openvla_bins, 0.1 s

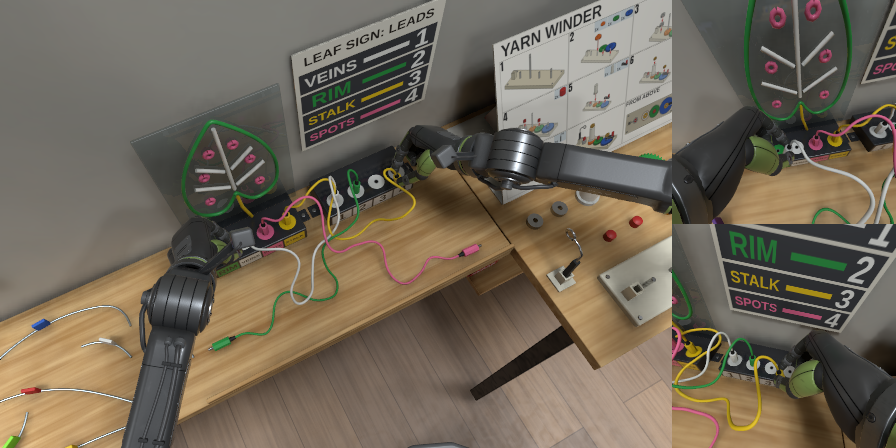R 108 -85 889, -45 49 75, -32 -87 38, 2, tips 14 35 125, 16 59 126, 6 45 65, -10 41 58, -22 41 53. L -166 33 832, 35 13 93, 60 73 -33, 2, tips 15 -35 124, 16 -60 125, 7 -44 65, -10 -41 58, -21 -41 53. Base. Camera 858, -1 -44 -90

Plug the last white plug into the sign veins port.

123 126 131 120 116 137 0 128 128 128 128 128 128 128 128 128 128 128 128 128 128 128 129 124 132 137 140 121 0 128 128 128 128 128 128 128 128 128 128 127 128 128 128 128 128 128 128
